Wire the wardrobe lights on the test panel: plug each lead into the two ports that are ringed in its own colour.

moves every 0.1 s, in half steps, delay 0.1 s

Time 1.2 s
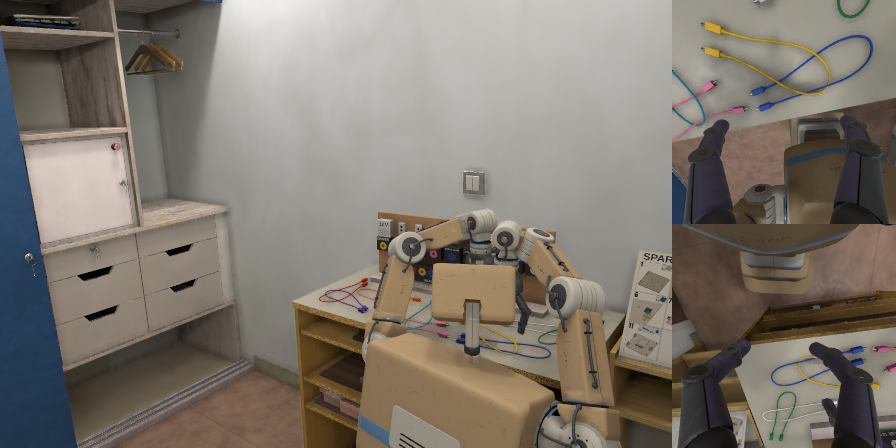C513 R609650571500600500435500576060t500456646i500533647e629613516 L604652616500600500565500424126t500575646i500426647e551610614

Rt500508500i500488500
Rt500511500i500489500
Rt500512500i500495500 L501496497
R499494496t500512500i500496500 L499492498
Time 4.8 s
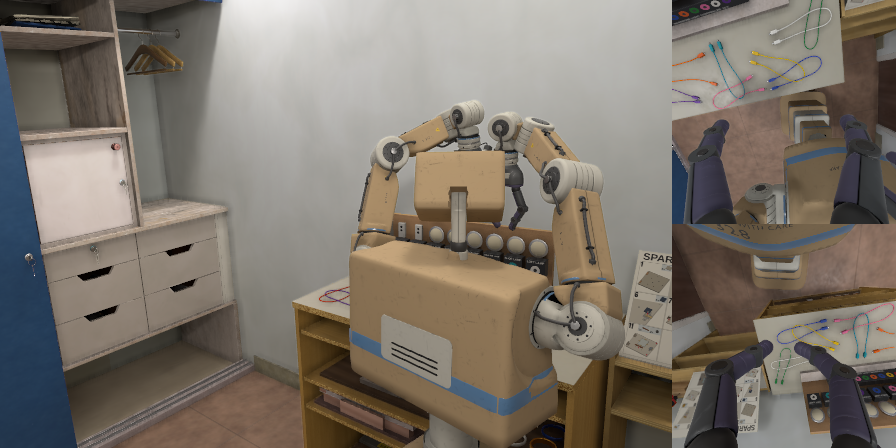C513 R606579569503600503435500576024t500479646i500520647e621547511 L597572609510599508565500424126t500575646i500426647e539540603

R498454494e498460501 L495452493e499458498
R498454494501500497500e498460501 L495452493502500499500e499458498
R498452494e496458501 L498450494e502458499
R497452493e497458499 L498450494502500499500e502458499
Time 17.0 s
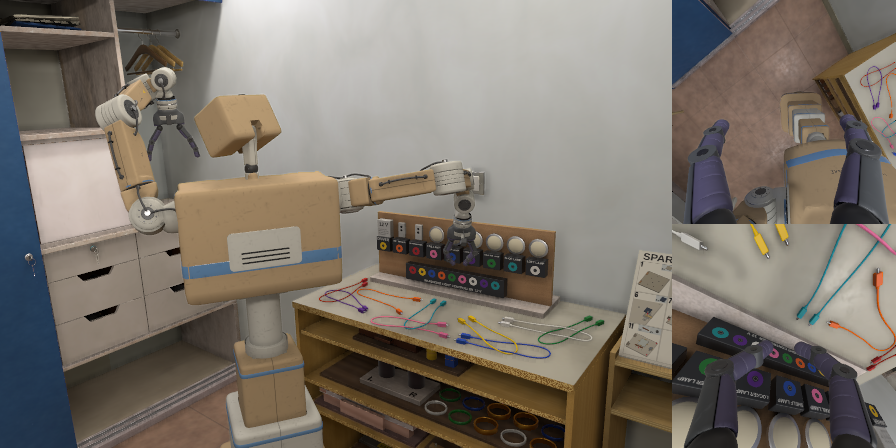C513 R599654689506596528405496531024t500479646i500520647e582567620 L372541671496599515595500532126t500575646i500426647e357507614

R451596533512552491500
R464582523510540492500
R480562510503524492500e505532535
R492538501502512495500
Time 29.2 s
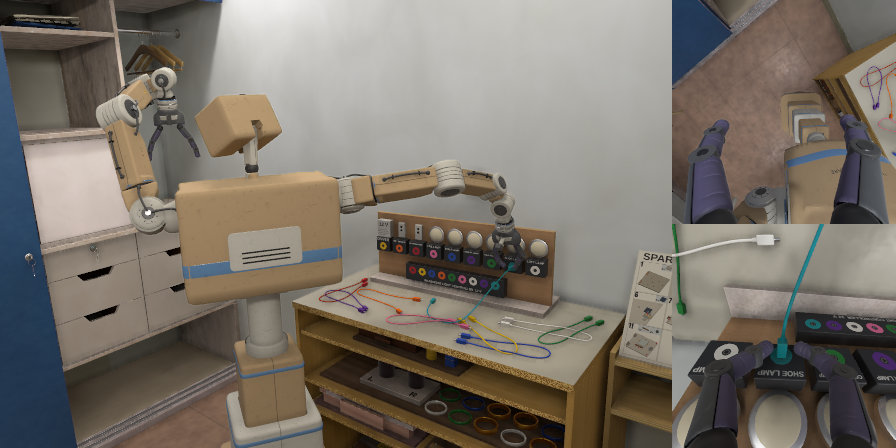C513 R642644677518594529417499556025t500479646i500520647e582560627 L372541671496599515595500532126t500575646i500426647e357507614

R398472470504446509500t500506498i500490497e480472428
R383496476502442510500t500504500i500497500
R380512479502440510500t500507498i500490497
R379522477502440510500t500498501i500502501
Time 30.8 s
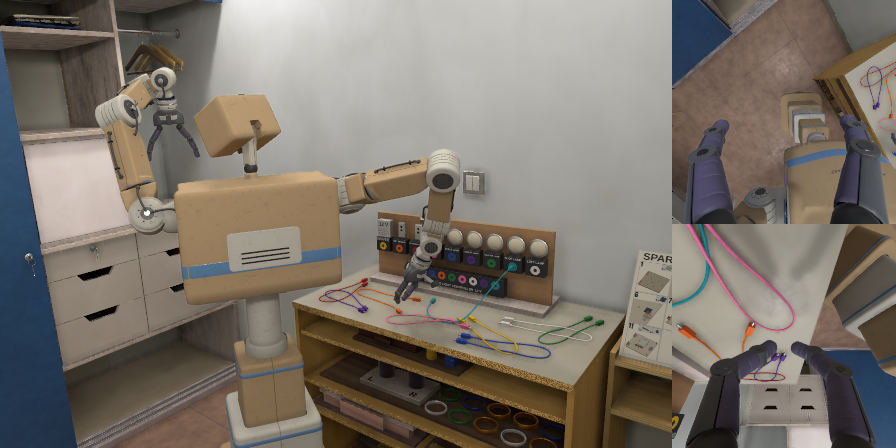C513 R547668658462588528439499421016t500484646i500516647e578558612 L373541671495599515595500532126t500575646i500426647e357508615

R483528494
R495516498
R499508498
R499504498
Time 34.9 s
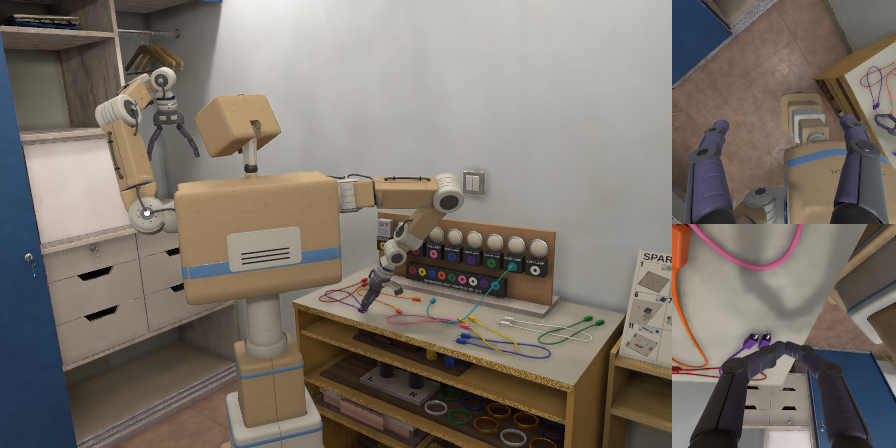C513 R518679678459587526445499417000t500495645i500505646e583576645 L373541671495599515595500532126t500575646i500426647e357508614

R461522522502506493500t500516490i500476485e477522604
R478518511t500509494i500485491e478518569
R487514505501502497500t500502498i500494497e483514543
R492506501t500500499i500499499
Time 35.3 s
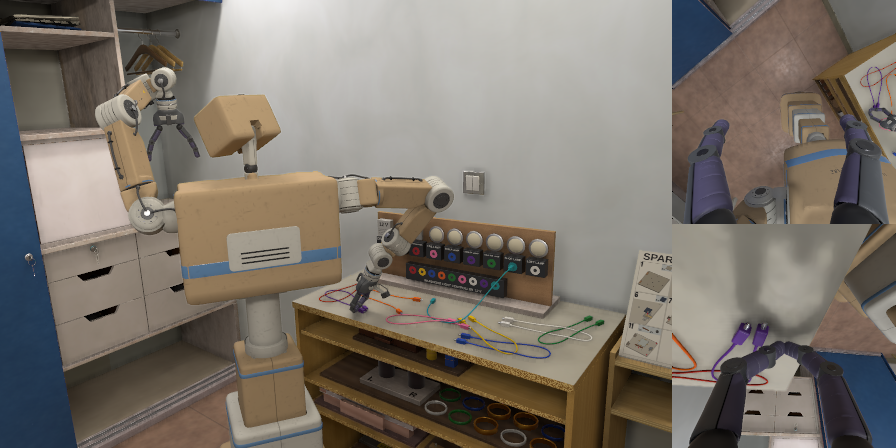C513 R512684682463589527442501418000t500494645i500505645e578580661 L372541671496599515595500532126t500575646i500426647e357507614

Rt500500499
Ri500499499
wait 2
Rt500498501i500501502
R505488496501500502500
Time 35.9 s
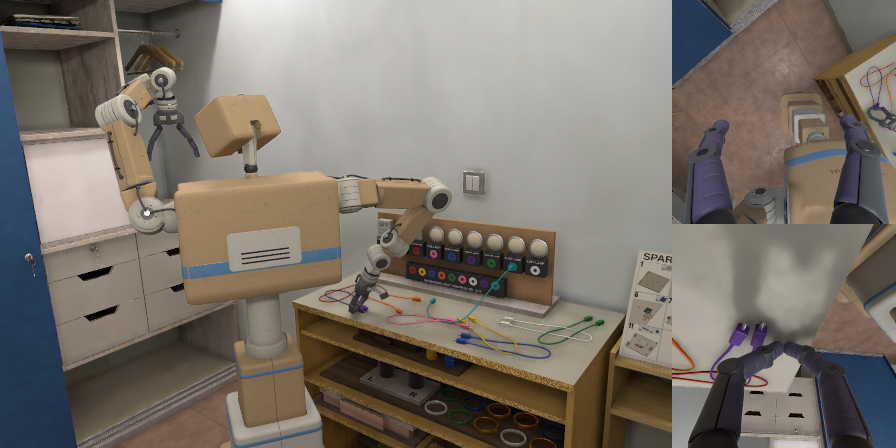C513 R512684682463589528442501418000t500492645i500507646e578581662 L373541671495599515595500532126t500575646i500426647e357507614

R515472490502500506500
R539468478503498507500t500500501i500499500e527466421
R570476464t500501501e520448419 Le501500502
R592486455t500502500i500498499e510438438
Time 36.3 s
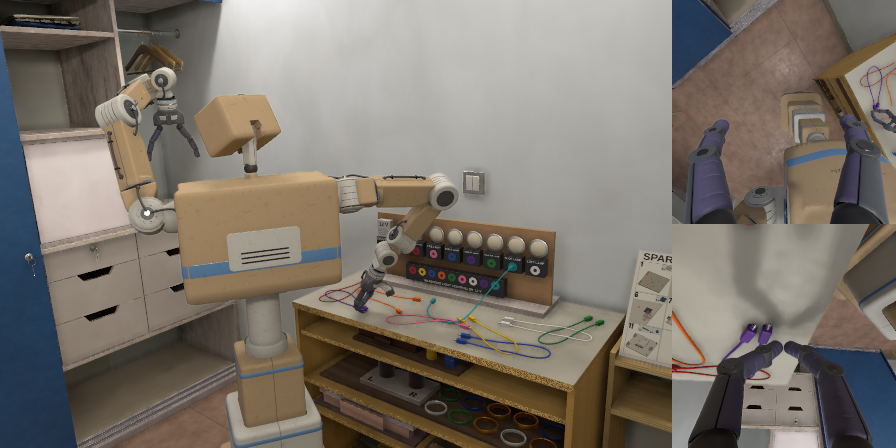C513 R523679677460587528443500418000t500491646i500507647e583573648 L373541671495599515595500532126t500575646i500426647e357507614

R601490451499498496500t500499499e502442450
R596498455498496494500t500509495i500484492e500454461
R590508456497496493500t500519489i500471481
R570516464497496493500t500525485i500464474
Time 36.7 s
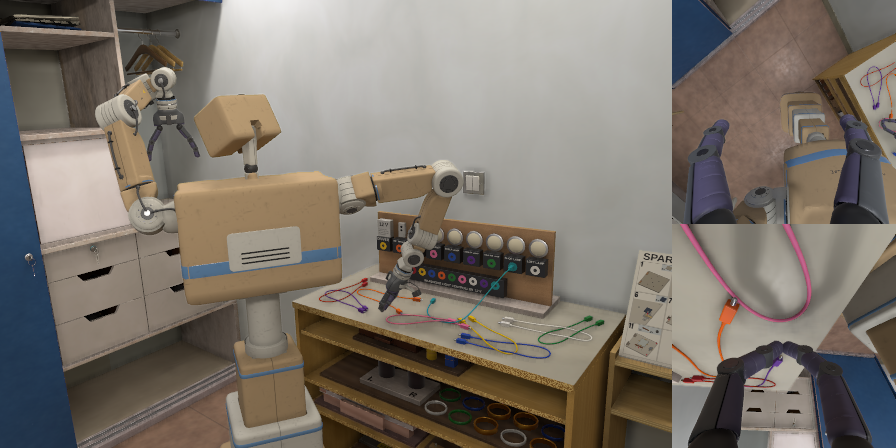C513 R544680668462589526445501417000t500493644i500504645e583563639 L372541671496599515595500532126t500575646i500426647e357507614

R541522479t500518490i500472482
R515522490497498499500t500511494i500481489e500518526
R503516497t500504497i500491495e499514530
R485508500t500498500i500500499e498510529
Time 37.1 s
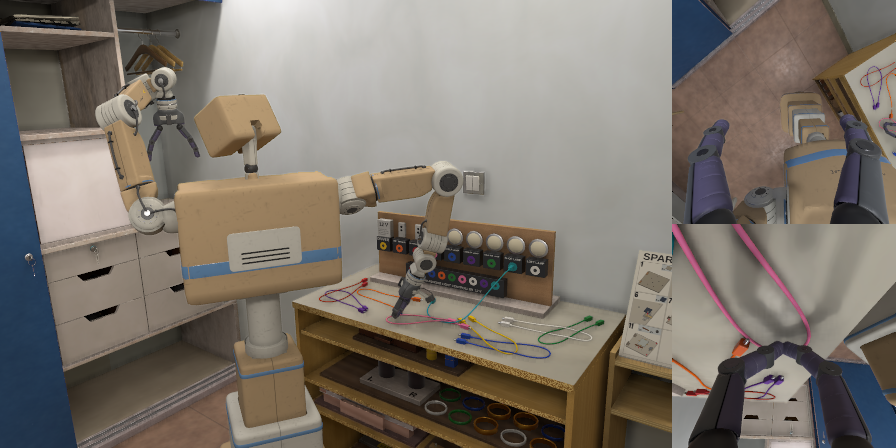C513 R547684666463590524446500416000t500492644i500504645e583565643 L373541671496599515595500532126t500575646i500426647e357508614

R459500505t500498500i500501500e497510531
R441498508e496516534
R432498512e496520534
R431498515t500510495i500485492e497524529
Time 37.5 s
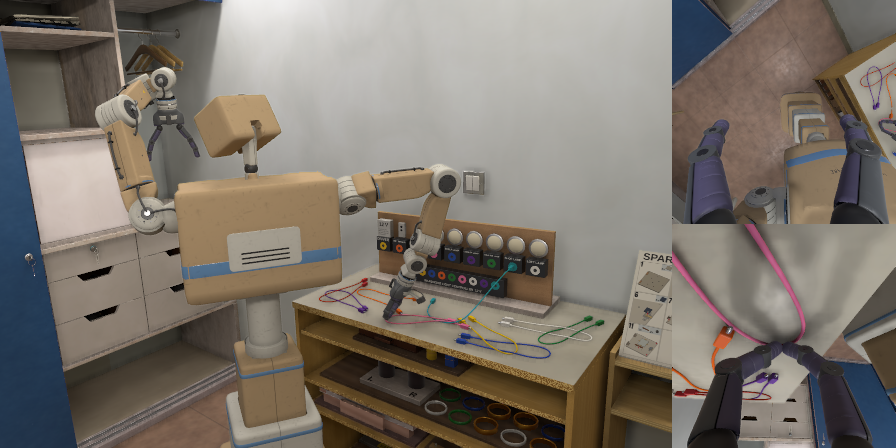C513 R535684669463590524446500416000t500490645i500505645e582568650 L372541671496599515595500532126t500575646i500426647e357507614

R430496519t500520489i500472482e495528526
R433496522t500524486i500467476e495530526
R434498524
R436498528t500523487
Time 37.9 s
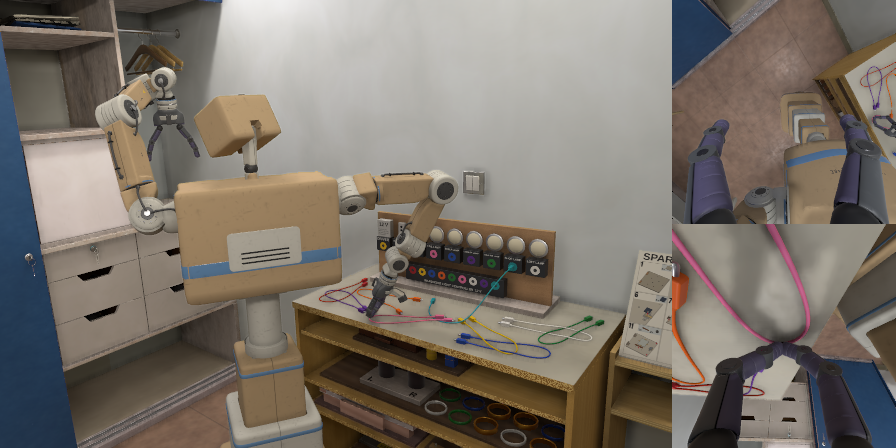C513 R521684674463590524446500416000t500493643i500503644e581575655 L373541671495599515595500532126t500575646i500426647e357507614

R440496533t500523487i500467477
R442496534
R447498534t500523487
R455498528i500466476
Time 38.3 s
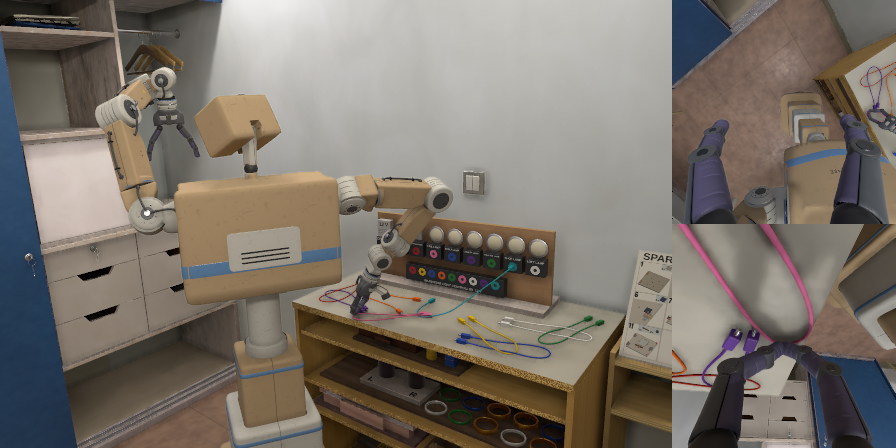C513 R509684682463590524446500416000t500494644i500503645e578582663 L372541671495599515595500532126t500575646i500426647e357507614

R468498521t500499502i500499502
R479498513
Rt500501502i500497501
Rt500502501i500495500
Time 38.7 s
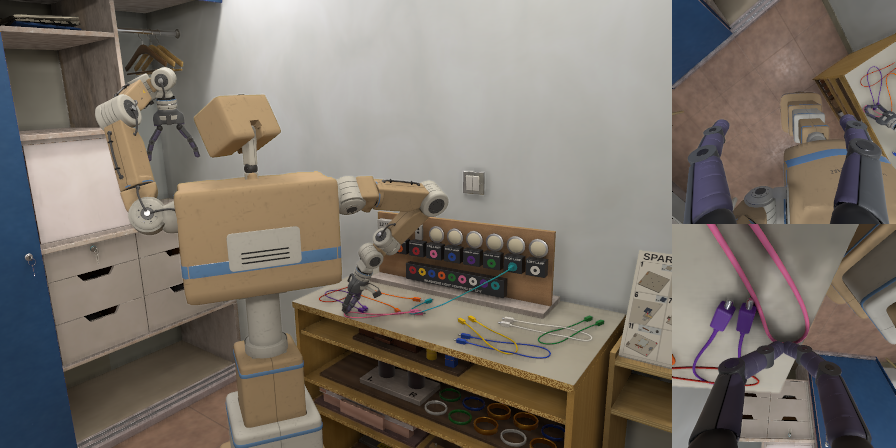C513 R505684684463590524446500416000t500492646i500505647e576584666 L373541671495599515595500532126t500575646i500426647e357507614

Rt500504500
Rt500505500
hold
Rt500506499
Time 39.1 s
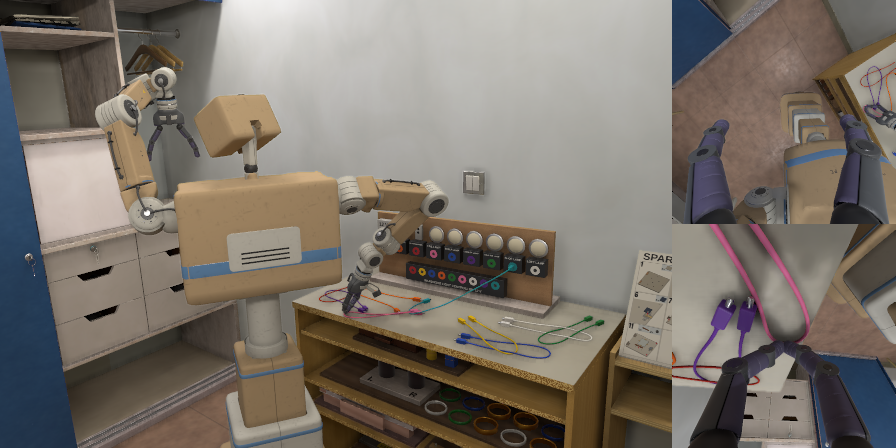C513 R506684684463590524446501416000t500494647i500505648e576584666 L373541671495599515595500532126t500575646i500426647e357507614

Rt500511494i500481490
Rt500521488i500467479
Rt500528481i500457467
Ri500458468
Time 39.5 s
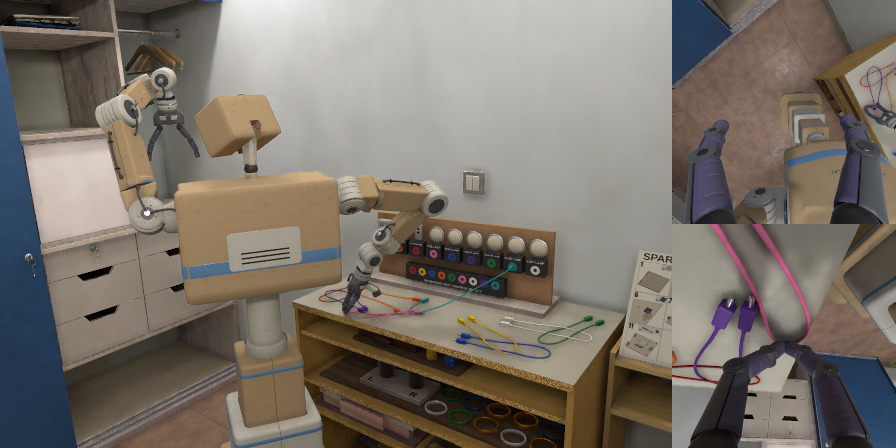C513 R505684684463590524446500416000t500495646i500505648e576584666 L372541671495599515595500532126t500575646i500426647e357507614

hold
Rt500527483
hold
R499498496
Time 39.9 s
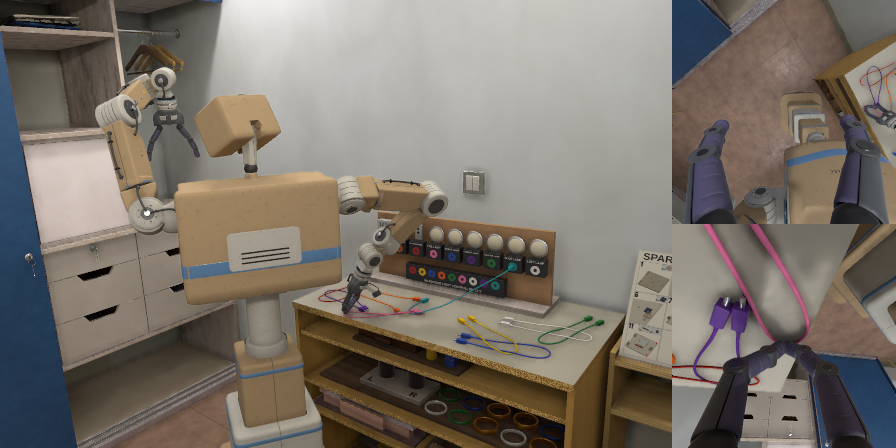C513 R505684684463590524446500416000t500495646i500505648e576584666 L373541671495599515595500532126t500575646i500426647e357507614

R505478496500496504500
R514456497500490511500t500526483i500458469
R546448492501482508500t500517489i500469479
R581454487501474504500t500495498i500497494
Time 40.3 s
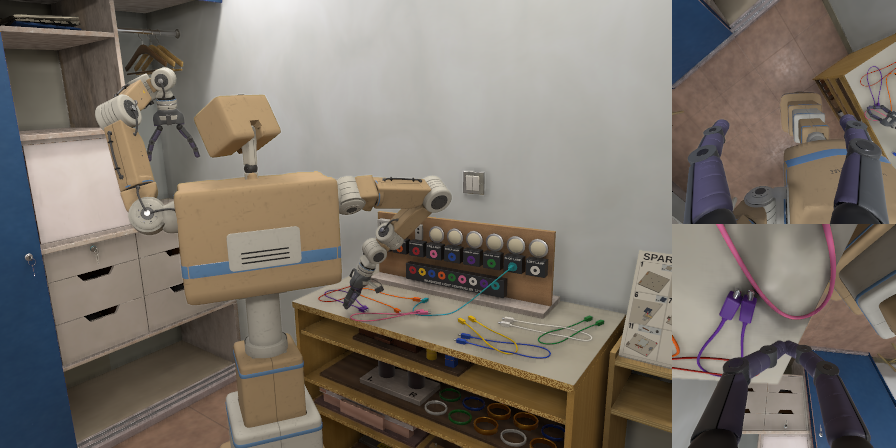C513 R510677684457588521452498412000t500495646i500505648e580576659 L372541671496599515595500532126t500575646i500426647e357507614

R608468485503466497500t500480500i500520498e521434416
R621480484503460490500t500481501i500525500
R627484484501458487500t500481502
R630484485500460485500i500512501
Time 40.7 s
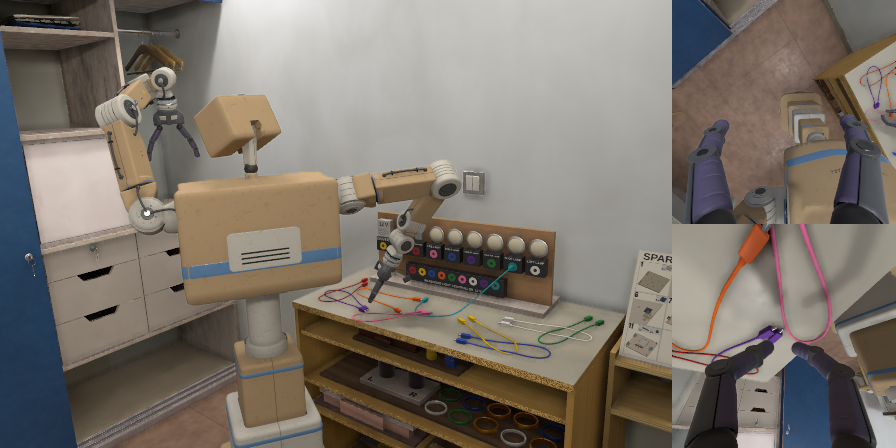C513 R535672681458590511478502402033t500475646i500524647e582564644 L373541671496599515595500532126t500575646i500426647e357507614

R623488485499462486500t500495500
R621490484497462486500
R599502489496472489500
R567514491497484493500
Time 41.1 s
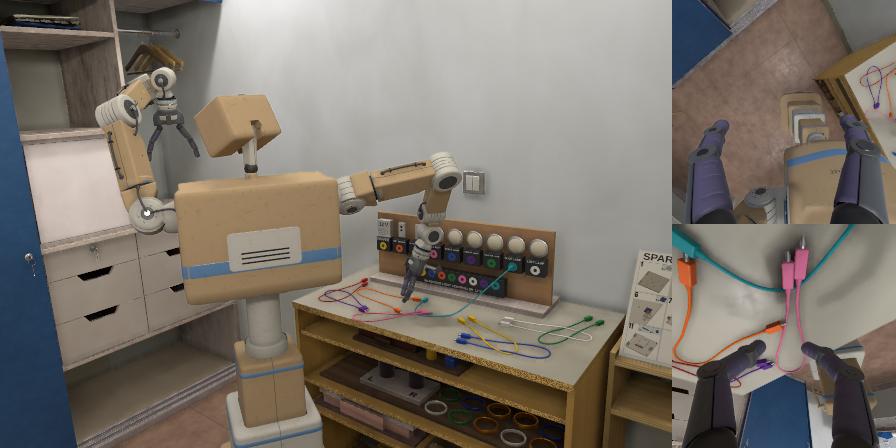C513 R560671678464593500503501400042t500470646i500529647e582560643 L373541671496599515595500532126t500575646i500426647e357507614

R535520495499492496500
R511516496499496498500
R499510496
R497506497
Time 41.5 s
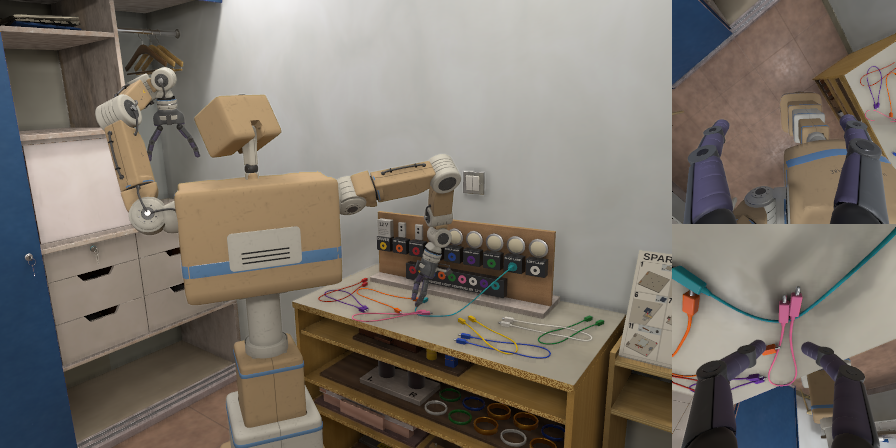C513 R565675677466594497507500400042t500470646i500529647e582562646 L373541671496599515595500532126t500575646i500426647e357507614

hold
hold
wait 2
R523512497500502500500t500504500i500496500
R545526495500504500500t500506499i500491498
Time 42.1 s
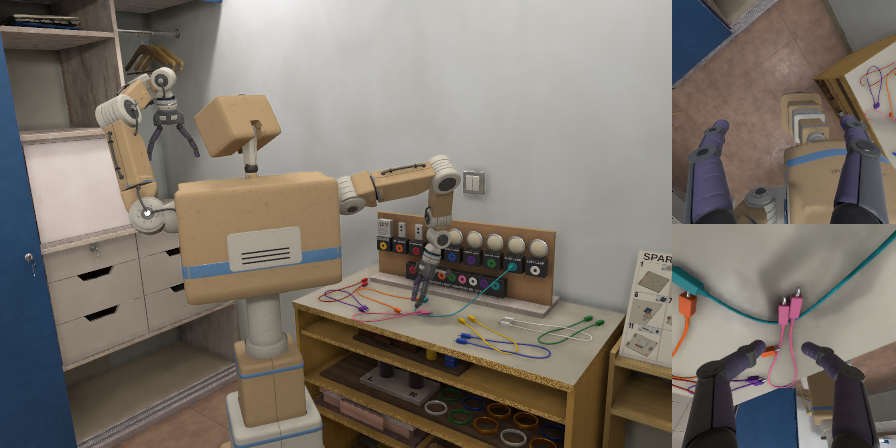C513 R565676677466594497507500400042t500470646i500529647e582563647 L372541671495599515595500532126t500575646i500426647e357507614

R541532495t500503500i500497500
R522528496t500507498i500489497
R509522496t500499500i500502500
R501514497t500504500i500496500
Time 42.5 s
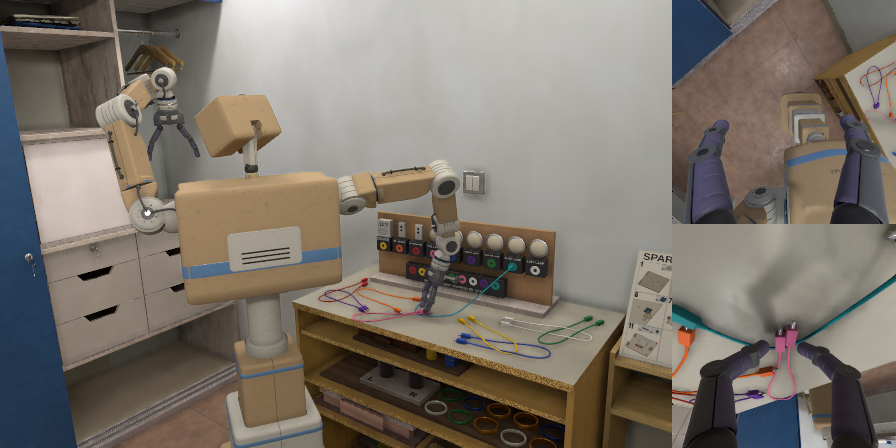C513 R573683677465594498506500400027t500477645i500520645e582568651 L373541671495599515595500532126t500575646i500426647e357507614

Ri500503501
R499500496i500502501
Rt500504501
Rt500504500
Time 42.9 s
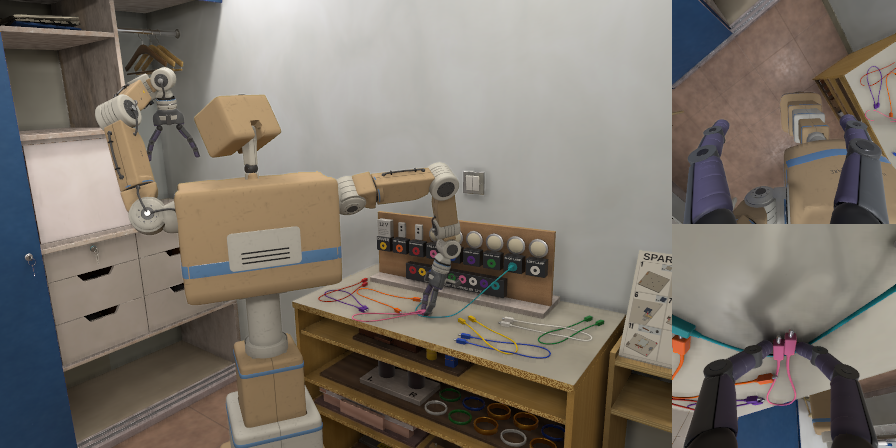C513 R573684677466594498506500400027t500479646i500522646e582568652 L372541671496599515595500532126t500575646i500426647e357507614

Rt500505500
Rt500506500
Rt500501500
R496492491500502500500t500511496i500483495
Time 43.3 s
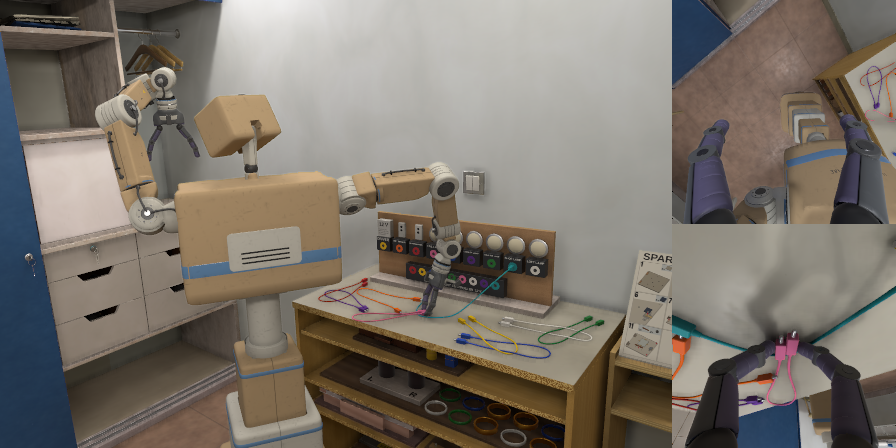C513 R573684677466594498506500400024t500483646i500524647e582568652 L372541671496599515595500532126t500575646i500426647e357507614

R492482480502504499500t500521490i500468486e503488480
R487474468503510501500t500527485i500460478e504474462
R483472457503520501500i500461479e503468454
R479478448500530500500t500526486e502470450
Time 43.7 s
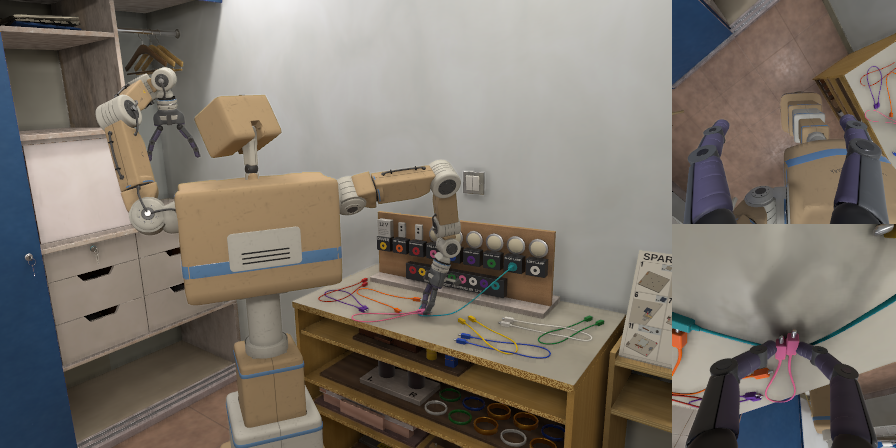C513 R571681672466594501500501400019t500485645i500521646e582563644 L373541671495599515595500532126t500575646i500426647e357507614

R479488446496536501500
R478496444496542501500
R478504444497542499500
R479510448500538500500
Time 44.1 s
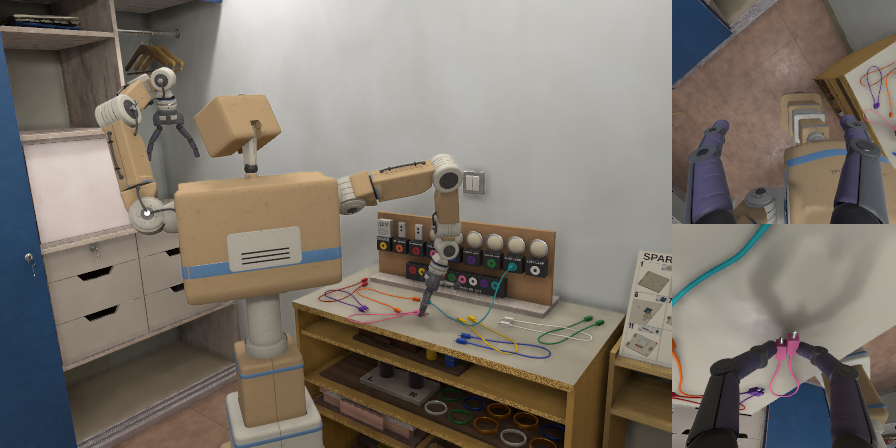C513 R567679661467594509472499404019t500485645i500521646e582559635 L373541671496599515595500532126t500575646i500426647e357507614

R482514455500528500500
R487516467502516499500
R492512475
R496508484500502500500
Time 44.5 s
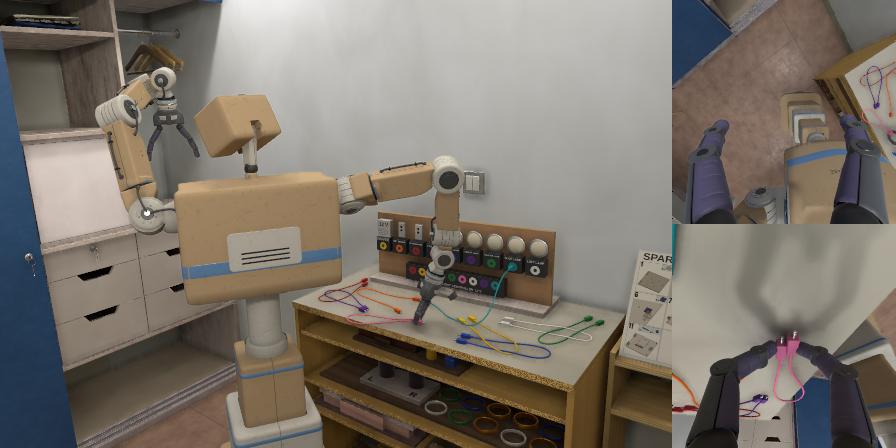C513 R564683653470594515455500410019t500485645i500521646e582561631 L372541671496599515595500532126t500575646i500426647e357508614

hold
hold
hold
hold
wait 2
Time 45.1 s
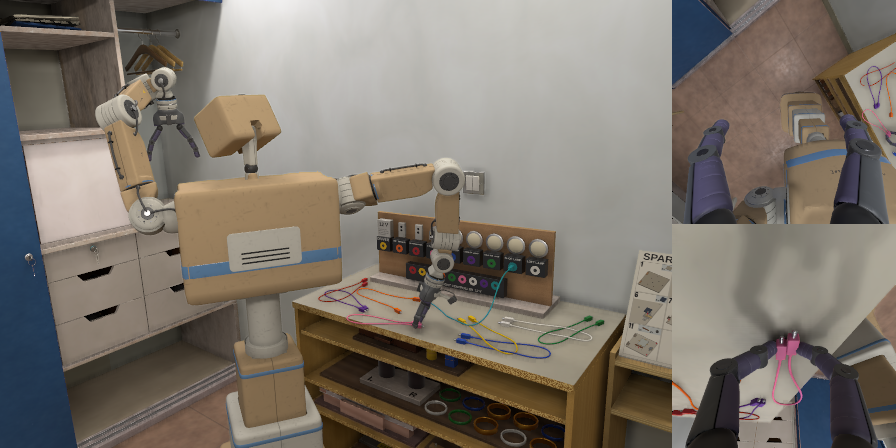C513 R564684652470594515455499411020t500485645i500521646e582562631 L373541671495599515595500532126t500575646i500426647e357507614

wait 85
Rt500514494i500479492
Rt500501500i500499500
R499494498t500498500i500502500
R499490498t500496500i500503500
R499480496t500491500i500505500
R499468498t500495500i500497500
R500454506503504501500t500499500i500495500
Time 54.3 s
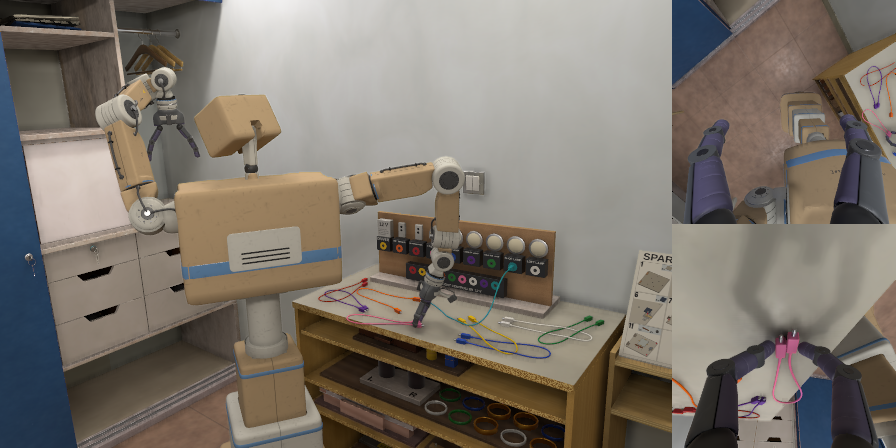C513 R564681652470594515455499411031t500478646i500526646e582558629 L373541671495599515595500532126t500575646i500426647e357507614

R505446517505508502500
R514438542507518506500e486464469
R522436567510530509500e487472473
R529446590510538509500e494490485
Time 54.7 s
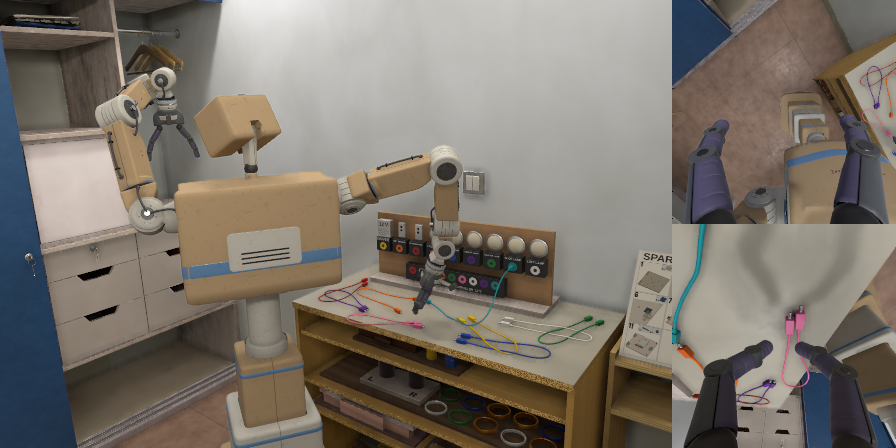C513 R567668662469592523443502418025t500479645i500520646e579550624 L372541671495599515595500532126t500575646i500426647e357508614

R534464601510540509500
R537486608510540509500
R535506611510540509500
R533522605509538507500
